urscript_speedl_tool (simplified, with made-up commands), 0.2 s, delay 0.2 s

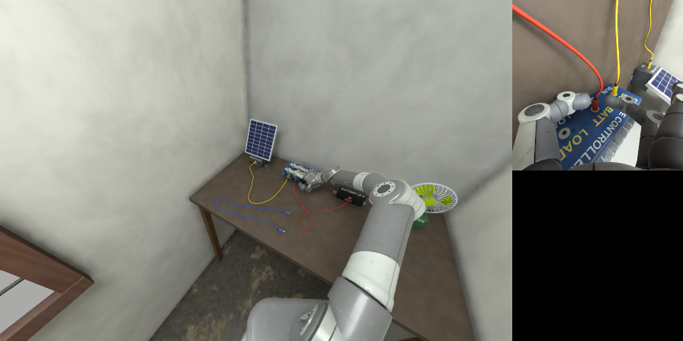R 269 779 800, -52 67 53, -57 -73 37, 22, tips 0 -23 157, 30 124 158, 0 21 160, -30 119 162. Base. Camera 1771, 0 65 76, 100 0 0

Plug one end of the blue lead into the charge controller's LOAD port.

speedl(in_tool([0.126, 0.000, -0.060, 0.83, -0.24, 0.43]), a=5)
rq_move(217)
set_thumb([0.000, 0.000, 0.000])
set_index([0.000, 0.000, 0.000])
set_middle([0.000, 0.000, 0.000])
set_ring([0.000, 0.007, -0.004])
set_base([0.000, 0.000, 0.00])
